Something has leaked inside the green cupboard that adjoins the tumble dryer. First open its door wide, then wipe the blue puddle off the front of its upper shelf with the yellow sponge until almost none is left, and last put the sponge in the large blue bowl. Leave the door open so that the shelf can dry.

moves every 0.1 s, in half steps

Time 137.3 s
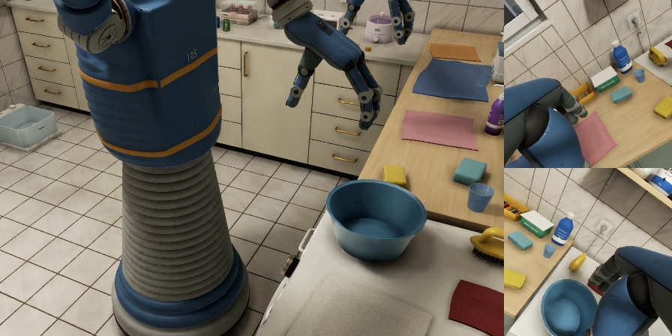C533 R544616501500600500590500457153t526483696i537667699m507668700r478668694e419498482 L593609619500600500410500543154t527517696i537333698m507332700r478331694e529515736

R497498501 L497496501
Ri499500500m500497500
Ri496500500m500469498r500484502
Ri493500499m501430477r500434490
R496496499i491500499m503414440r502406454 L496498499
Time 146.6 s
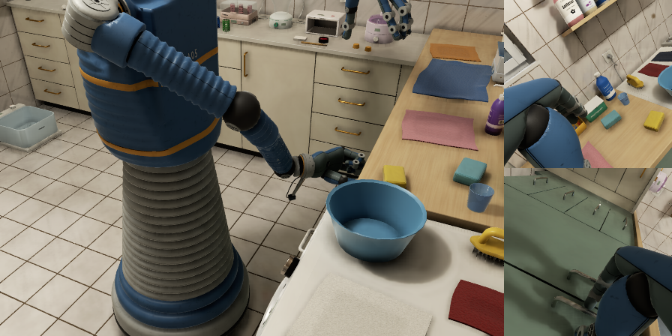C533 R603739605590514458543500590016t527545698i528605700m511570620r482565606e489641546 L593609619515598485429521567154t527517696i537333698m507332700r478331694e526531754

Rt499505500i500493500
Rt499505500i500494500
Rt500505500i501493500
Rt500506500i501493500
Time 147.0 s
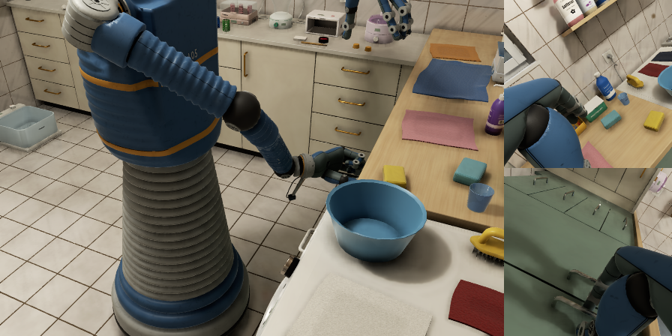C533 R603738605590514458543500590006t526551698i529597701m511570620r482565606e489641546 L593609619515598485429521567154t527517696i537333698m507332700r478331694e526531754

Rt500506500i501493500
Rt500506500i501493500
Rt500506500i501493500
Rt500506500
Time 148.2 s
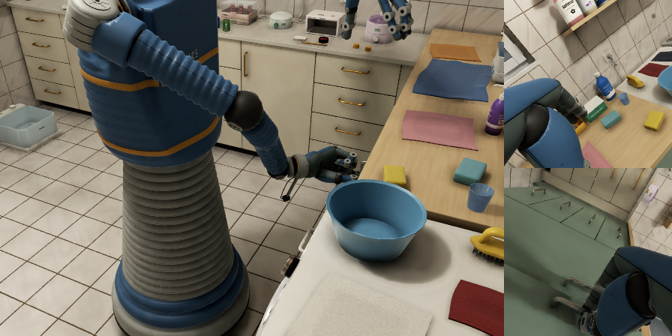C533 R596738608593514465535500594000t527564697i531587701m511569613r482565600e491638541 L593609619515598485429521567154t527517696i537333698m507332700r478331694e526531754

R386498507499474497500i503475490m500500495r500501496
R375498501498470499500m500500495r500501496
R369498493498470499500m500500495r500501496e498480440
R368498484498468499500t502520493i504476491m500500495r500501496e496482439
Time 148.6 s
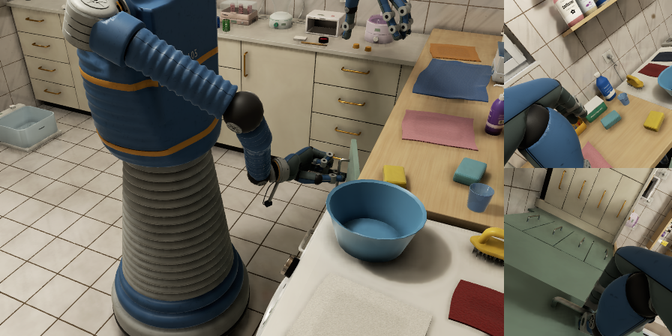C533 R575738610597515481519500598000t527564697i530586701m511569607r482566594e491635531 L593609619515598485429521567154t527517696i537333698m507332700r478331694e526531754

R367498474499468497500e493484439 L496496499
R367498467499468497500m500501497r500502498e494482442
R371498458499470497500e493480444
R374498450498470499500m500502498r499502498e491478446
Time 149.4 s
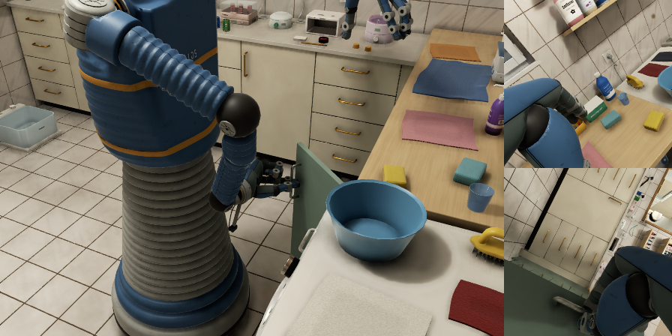C533 R532738598597514520480500598000t527564697i530586701m511572601r481569590e488627511 L593609619515598485429521567154t527517696i537333698m507332700r478331694e526531754

R396498411499468497500
R403498404499468497500
R409498399498470499500
R416498393498470499500
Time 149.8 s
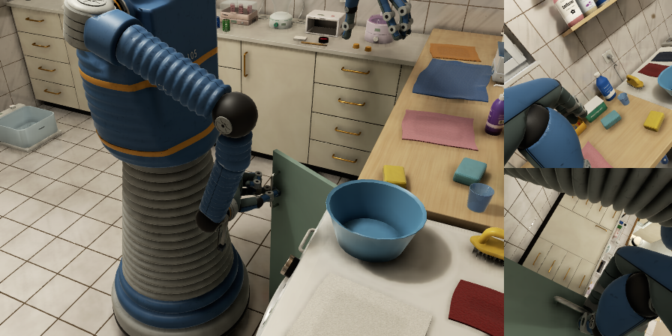C533 R515738584591514538461500592000t527564697i530585700m511572601r481569590e487623504 L593609619515598485429521567154t527517696i537333698m507332700r478331694e526532754

R423498386498470499500
R430498384501468498500
R442498390501472498500
R454498401499476497500
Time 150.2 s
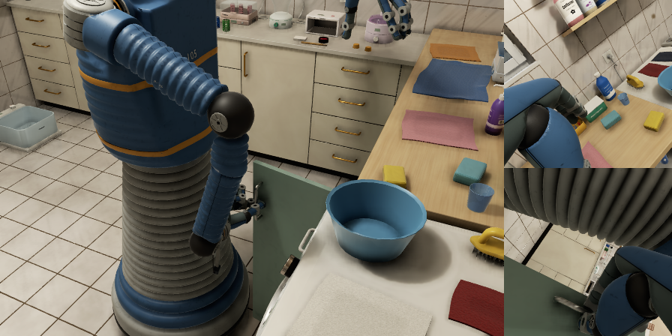C533 R502738566582514555445499583000t527564697i530585700m511572601r481569590e485620498 L593609619515598485429521567154t527517696i537333698m507332700r478331694e526532755

R468498422498482499500
R478498441498486499500
R488498465
hold
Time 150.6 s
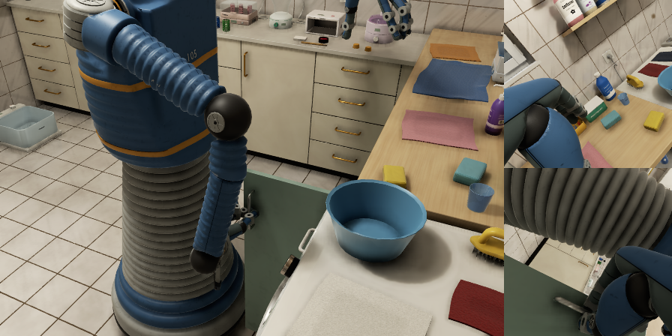C533 R497738555576514563436499577000t527564697i530585700m511572601r481569590e483620495 L593609619515598485429521567154t527517696i537333698m507332700r478331694e526532755

hold
hold
hold
Li498500500m500510500r500502500
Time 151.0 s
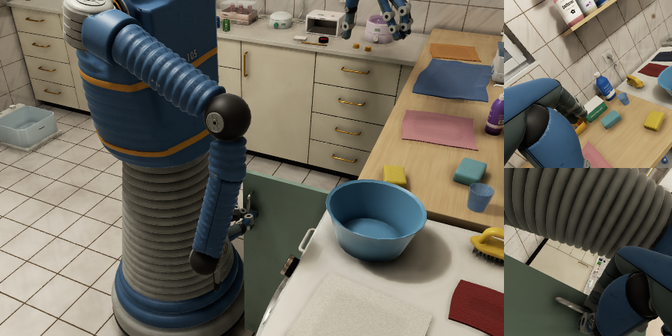C533 R497738555577514563437500577000t527564697i530585700m511572601r481569590e483620495 L593609619515598485429521567154t527517696i537333698m507332700r478331694e526532755

Li495500500m500541492r500531500
Li492500499m501580463r501581479
Li492500499m503582429r503598432
Lm504551437r503566418
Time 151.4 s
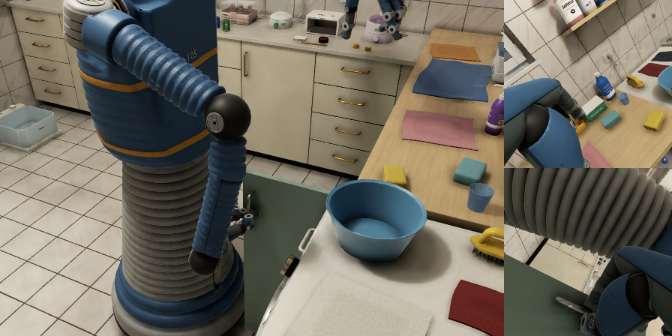C533 R497738555577514563437500577000t527564697i530585700m511572601r481569590e483620495 L593609619515598486429521567117t527517696i529337699m508413662r479413670e526532755

Lr503522437
Ri504478491 Lm501504489r501502480
Rt502519493i504479491 Lm500501492r501500493
Rt501514494i503484494 L498498496502502501500t500496501i499505501r500500497
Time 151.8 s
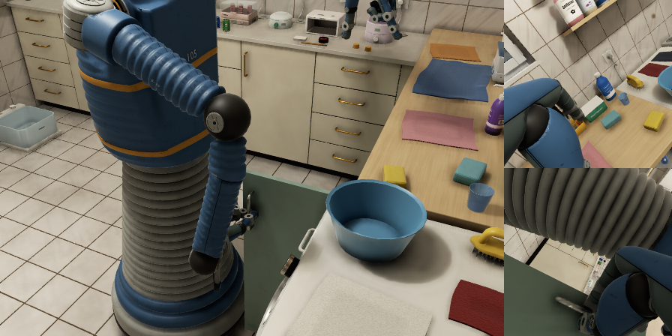C533 R497738555577514563437500578000t527564697i530585700m511572601r481569590e483620495 L593609619515598485429521567109t527518696i527337699m511430624r482436610e526532755

R497498498t500503498i501496499 L503504485502506504500t500488502i499513501
Rt500497500i500503501 L510514468503512509500
R495498497t500496500i500504500 L518526449498520518500t500486501i500506499
R495496497t500496500i499505500 L525532435489522524500t499489500i500507499e562524448
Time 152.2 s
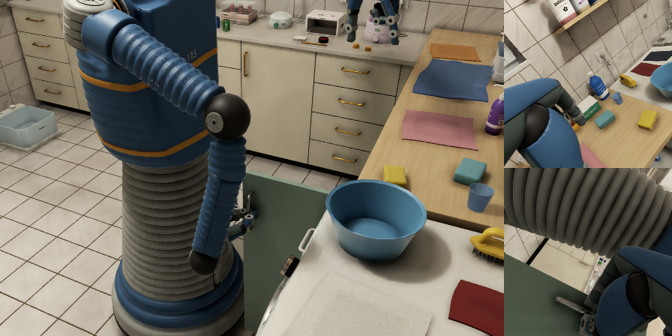C533 R496738554577514562437500578000t527561697i531587701m511572601r481569590e483620495 L594612615509599486432516572089t527505698i526350700m511430620r482436607e530529749

R493496495t500495500i499505500 L528534434475520526500t499490500i500511500e565560469
R490496493t500488500i498513500m500499508r501497507 L529534440463516526500t500491500i500511500
R481494485t500489501i498514500m500499507r501496510 L527534446455512523500t500490500i500511500
R468492473501502498500m500499512r501497512 L527534450452506520500t500491500i500511500
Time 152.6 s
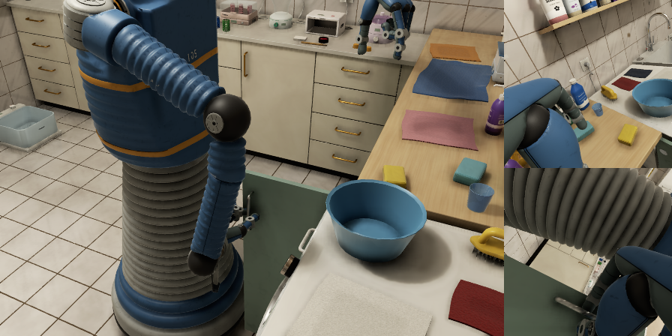C533 R495738553577514563437500578008t527551697i529599700m511571607r482566596e482619494 L598618603490595472439517577069t526492698i526363700m511430620r482436607e540541745

R455490457501506498500m500501507r500499509 L525532454453502516500t500491500i500504500
R443492441501508498500m500502506r500500506 L522530457457498514500t500491500i500504500
R439490434500508500500m500500504r500500504 L518528459458494512500t500501500i500503500m500500499e528596502
R437490433500510500500m500500503 L516526463462492510500t501495499i501512499m500500496r500499497e524586497
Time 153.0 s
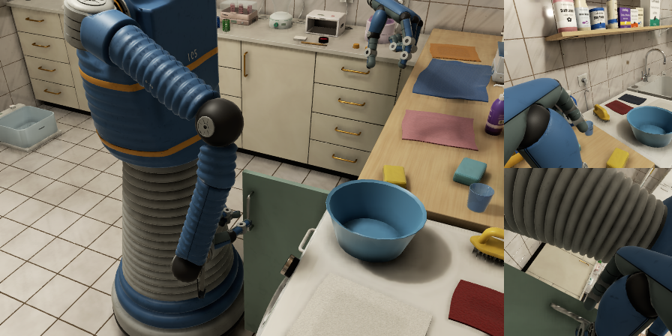C533 R487737544579514559440500580014t527548698i528604700m511571615r482565605e478620488 L602623593481584450438529573056t526482698i526370700m511430620r482436607e545558746

R440492432500510500500m500500503 L514526466464490509500t500498500i500501500m500501500r500499500e522584493
R442492433501510498500m500500503 L513524467467488509500m500500501r500500501e519590494
R448492438501510498500 L510522471469488510500t500499500e517590492
R450492442501510498500 L509520472472488510500e515592493
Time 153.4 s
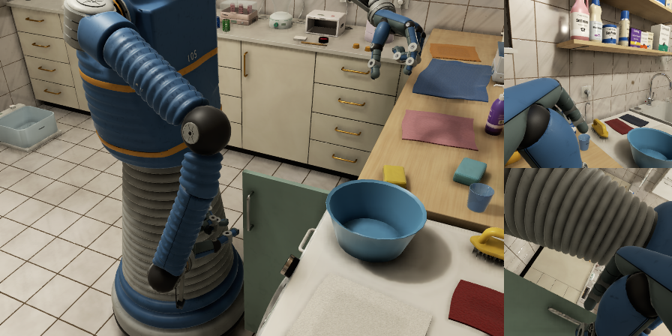C533 R478736533583514555445500583014t527548698i528604700m511571619r482565606e471621480 L604627587479572434432538563053t526480698i526372700m511430619r482435607e548571746

R454492444501510498500e470508477 L508518474474488509500e512596494
R454494444500510500500e457508463 L508520474477486509500e507598493
R455494445500510500500e456506462 L507518476477486509500e504600491
R454494447500510500500e452506460 L505516475477486509500e502602489
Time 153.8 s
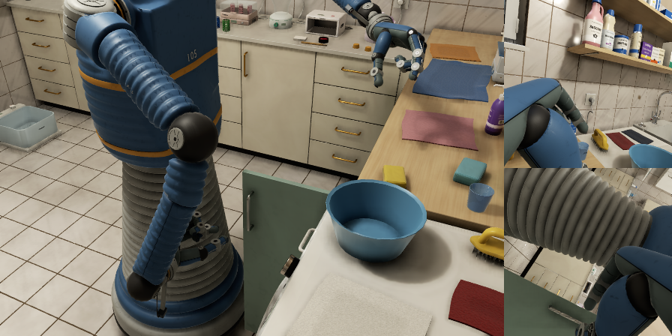C533 R470735523586514550450500587014t527548698i528604700m511571619r482565606e464622474 L606631581480562424426542553053t527479698i526371700m511430620r482435607e549585746

R454494447501508498500 L504516473479486510500e499602487
R447492439501510498500e447506461 L509526458484482506500e507592468
R444492430500512500500e425498446 L514534437489478502500e521578449
R448492435500512500500e427494447 L512538426502476494500e534534433
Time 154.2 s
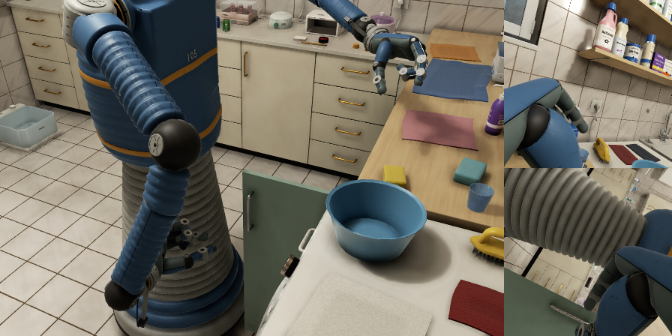C533 R462734512588514545455500589014t527548698i528604700m511571619r482565606e455622467 L609634575485553417420544542053t527479698i526371700m511430620r482435607e550598743

R459494450e444496461 L507538427514476490500e543492427
R472494466500506500500e466502479 L501528435525478485500e547454425
R484496484 L496528442533476484500
R492496494 L491528443539476483500
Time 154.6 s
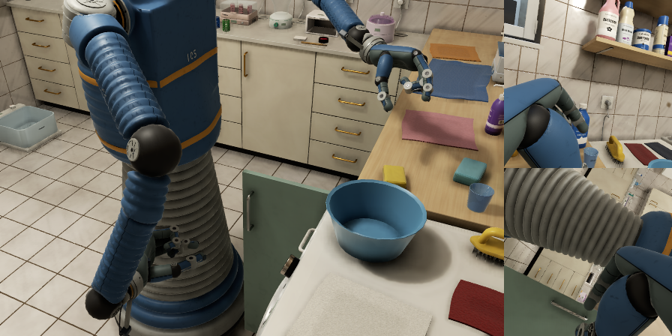C533 R456733505590514541458500591014t527548698i528604700m511571619r482565606e447622462 L611641563500562422418545535053t527479698i526371700m511430620r482435607e556595731

L487530445543478483500
L482528449545480485500
L481524453547484484500
L479522456549486485500e530410361
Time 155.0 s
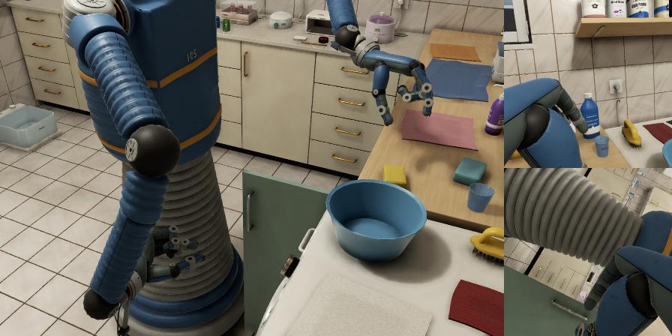C533 R456733504590514541459500591014t527548698i528604700m511571619r482565606e447622462 L609648554515578439417544535053t527479698i526371700m511430620r482435607e564580713

L480520459551488486500e521414359
L478520461551488486500
L478520461551490486500
L478520461551490486500
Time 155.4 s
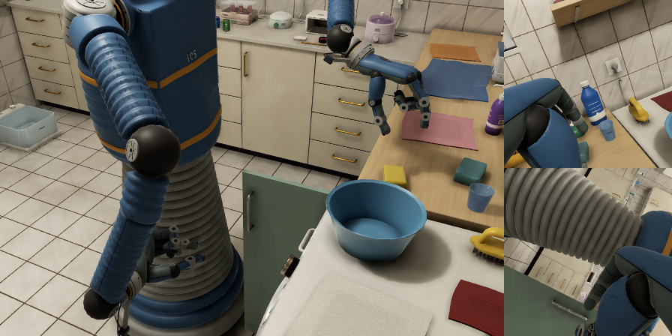C533 R456733504590514541459500591014t527548698i528604700m511571619r482565606e447622462 L607653548525590465418539541053t527479698i526371700m511430620r482435607e567567690

L481520460550490488500
L482520459550490488500e479458337
L482520459548488490500
L482520459548488490500
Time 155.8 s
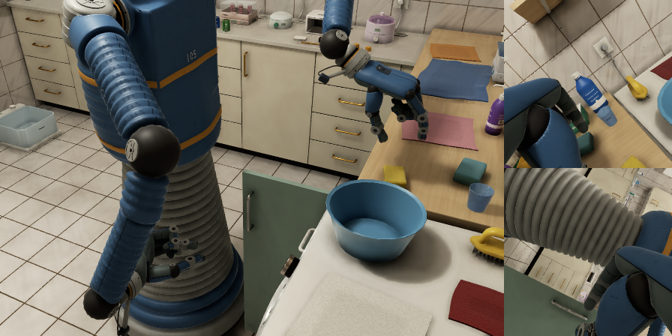C533 R456733504590514541459500591014t527548698i528604700m511571619r482565606e447621462 L604658543532594494417531546053t527479698i526371700m511430620r482435607e564558664

L481522458546484493500
L482524456545482495500
L483524457543478498500
L485524458540476501500
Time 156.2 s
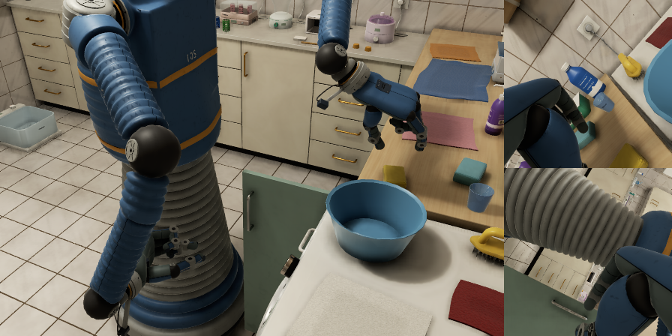C533 R456733504590514541459500591014t527548698i528604700m511571619r482565606e447621462 L602663537533591523413520544053t527479698i526371700m511430620r482435607e555558637

L487524459535472505500e432576356
L490522462530470509500e429596366
L491522467524470511500
L494520474516472511500
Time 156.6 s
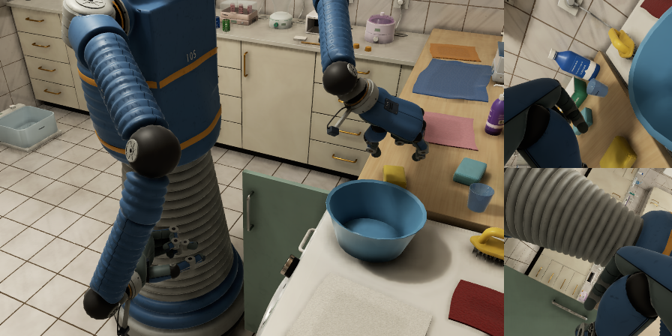C533 R456733504590514541459500591014t527548698i528604700m511571619r482565606e447621462 L599667531521586547405506531053t527479698i526371700m511430620r482435607e544571614

L496514481512476508500
L497506486507482505500
L499502494502490501500
hold
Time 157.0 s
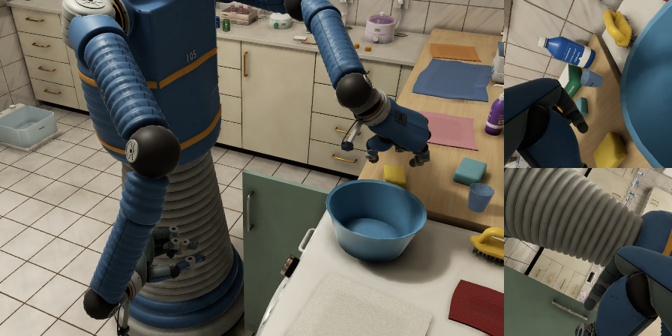C533 R456733504590514541459500591014t527548698i528604700m511571619r482565606e447621462 L598670528508583555402498518053t527479698i526371700m511430620r482435607e533580602

hold
hold
hold
hold
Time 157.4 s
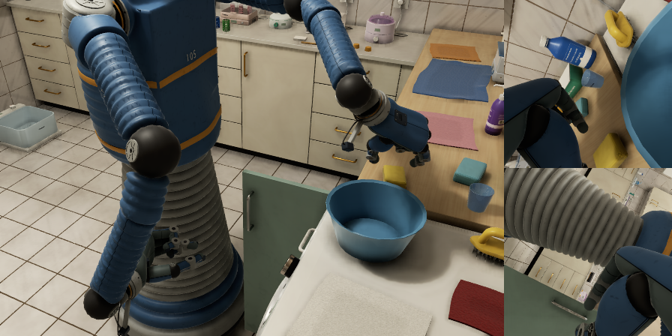C533 R456733504590514541459500591014t527548698i528604700m511571619r482565606e447621462 L598670528510584554402499518053t527479698i526371700m511430620r482435607e534580602

hold
hold
R499496504
hold
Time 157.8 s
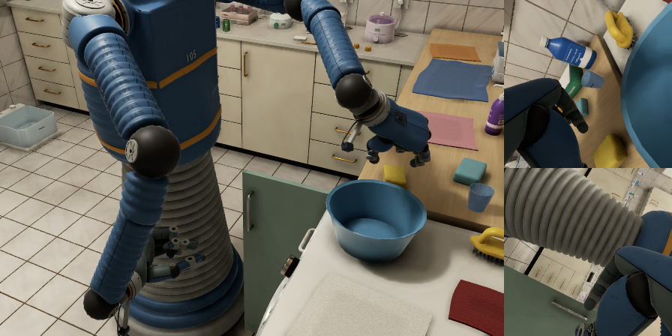C533 R456733504590514541459500591014t527548698i528604700m511571619r482565606e447621462 L598670528510584554402500518053t527479698i526371700m511430620r482435607e534580602

hold
hold
L498498506
L500512510
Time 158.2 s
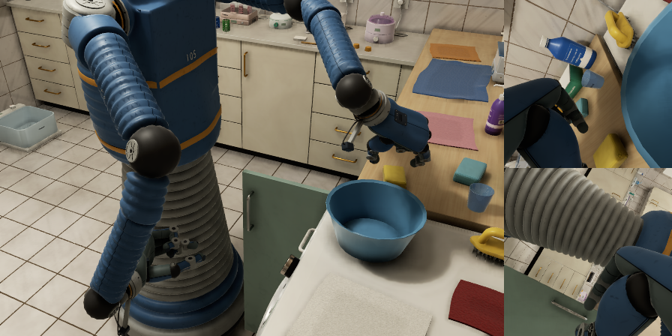C533 R456733505590514541459500591014t527548698i528604700m511571619r482565606e447621462 L598670528510584554402500518053t527479698i526371700m511430620r482435607e534580603

L506532516
L513554523498500499500
L517566529
R501496503 L515568527
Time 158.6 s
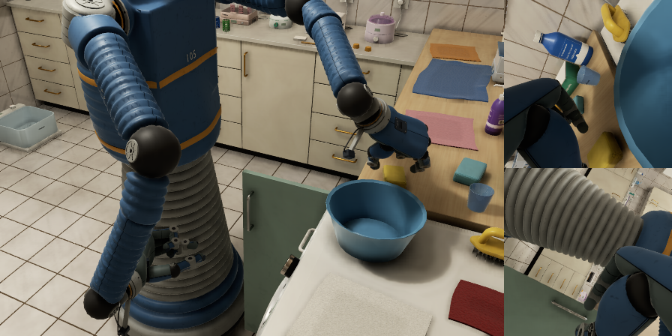C533 R456733505590514541459500591014t527548698i528604700m511571619r482565606e447621462 L600678531510584554402500518053t527479698i526371700m511430620r482435607e535584604

L513564523
L509548518
L507534515
L502516511
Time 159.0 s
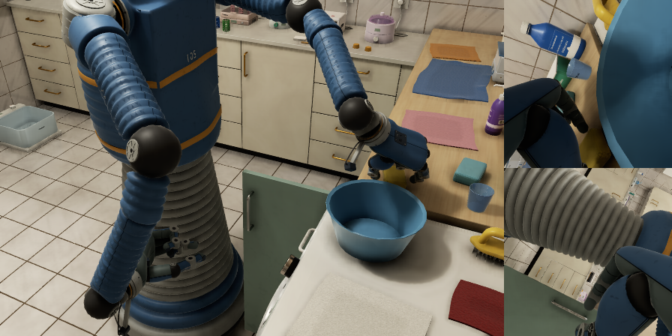C533 R456733505590514541459500591014t527548698i528604700m511571619r482565606e447621462 L603687534510584554402500518053t527479698i526371700m511430620r482435607e536590605

hold
L498498506
hold
hold
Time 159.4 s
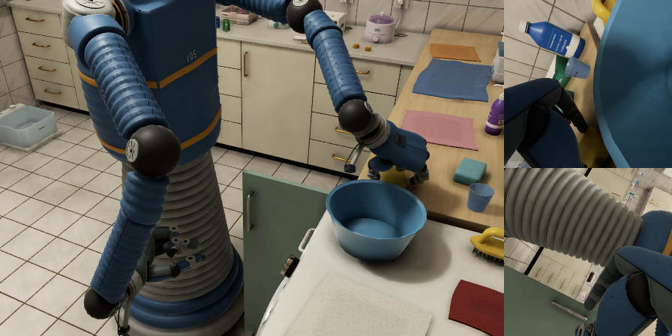C533 R456733505590514541459500591014t527548698i528604700m511571619r482565606e447621462 L603689534510584554402500518053t527479698i526371700m511430620r482435607e536590605

Lt500495500i500504500
Lt499487500i500512500
Li500512500
Lt500489500i501512500
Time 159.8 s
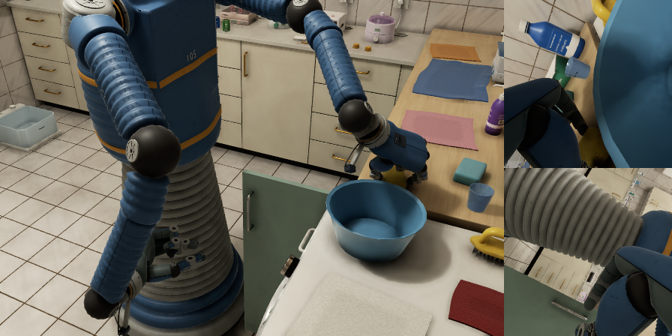C533 R456733505590514541459500591014t527548698i528604700m511571619r482565606e447621462 L603689534510584554402500518038t526469698i527381700m511430619r482435607e536590605

Lt500491500i501513500
Lt500490500i501513500
Lt500488500i501513500
Lt500497499i500504499
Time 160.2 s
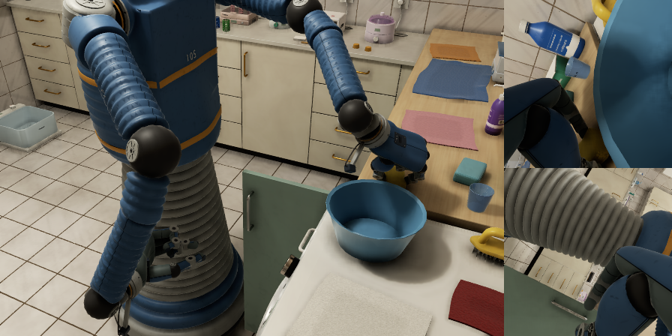C533 R456733505590514541459500591014t527548698i528604700m511571619r482565606e447621462 L603689534510584554402500518025t526462699i527391701m511430619r482435607e536590605

Lt501489498i502513497m500500498r500500497
Lt502480495i503522494m500501495r500500495
L497496505t503473494i504526493m500501495
L495484507m500500495r500500495
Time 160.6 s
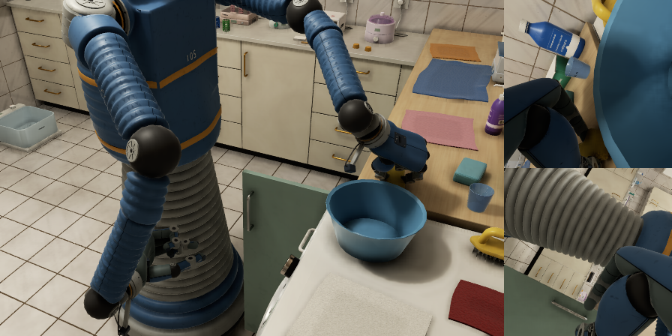C533 R456733505590514541459500591014t527548698i528604700m511571619r482565606e447621462 L603689534510584554402500518010t526452697i529402698m511431615r482435602e536590605

L493468510500504500500m500500495r500500495
L487440515500508500500i502515496m500500495
L481420524500512500500t501487496i502513496m500500495r500499496
L474422538499518502500t501489497i502511497m500500495r500499496
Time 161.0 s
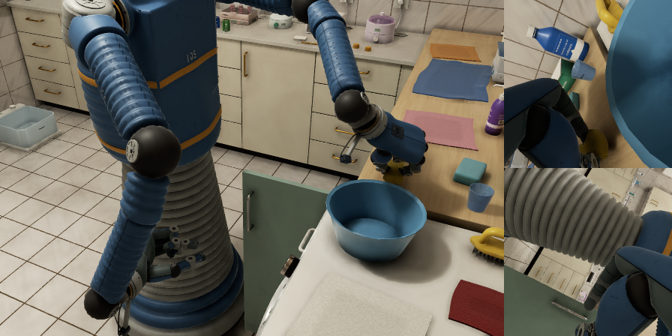C533 R456733505590514541459500591014t527548698i528604700m511571619r482565606e447621462 L601681536513584553403501523005t527448696i529405698m511430609r482435597e541582610

L467436552501524503500t501492498i501508498m500500495r500499496
L459460567502528504500t501495499i501506499m500500495r500499496
L454480578502532504500t500496500i500504500m500499496r500499496
L449496589502536504500t500498500i500503500m500498497r500498497e550456597
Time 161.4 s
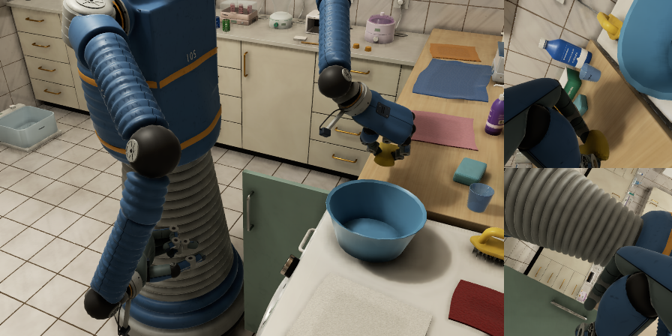C533 R456733505590514541459500591014t527548698i528604700m511571619r482565606e447621462 L596673545523584549408503539010t526451697i529402700m511430603r482433592e551567626

L445504598504540505500t500497500i500503500m500498500r500498500e548464606
L444506607504542505500m500500503r500500503
L441506610504542505500t501496500m500501506r500501505
L440508612504544505500i501505499m500501507r500502506
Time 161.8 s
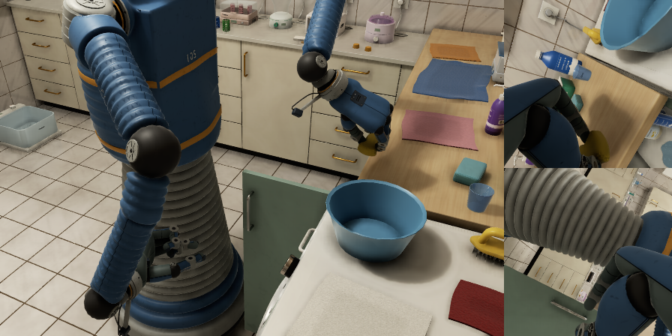C533 R456733505590514541459500591014t527548698i528604700m511571619r482565606e447621462 L587674561535584541421503561015t526455699i528399701m511429605r482433594e559559646

L444512610504544505500t501495499m500501507r500501506e527478616
L449522606505544503500m500500506r500501505e524490614
L459536598505542503500m500500505r500501504e522506610
L468554592505542503500m500500504r500501503
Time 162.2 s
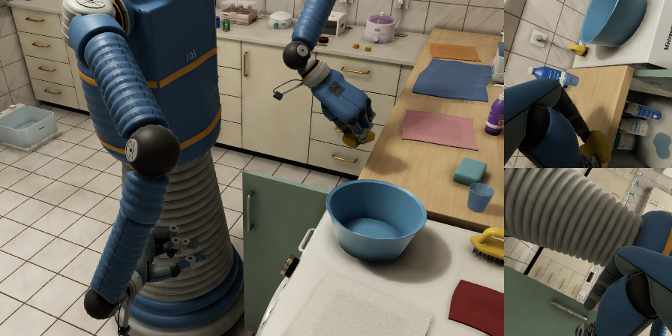C533 R456733505590514541459500591014t527548698i528604700m511571619r482565606e447621462 L579677578545584531441502581016t526456699i529399701m511430613r482434600e564555667

L479570583504540505500m500500503r500501503
L489586575502540504500i500505499m500500502e514546592
L500600568502538504500t500495499m499500502r500500502e513562587
L507612563501538503500e511572583
